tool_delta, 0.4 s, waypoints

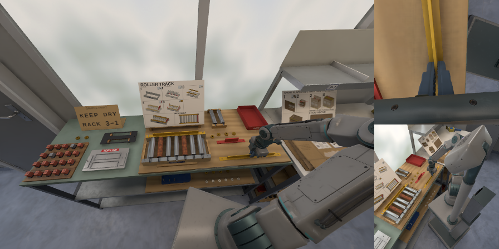R 394 692 372, 0 100 0, 8 0 -100, 3. Base. Head 18 48. Camera 733, 0 74 67, 100 0 0

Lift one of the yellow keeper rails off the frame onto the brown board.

R500499500500500500527 B500500500
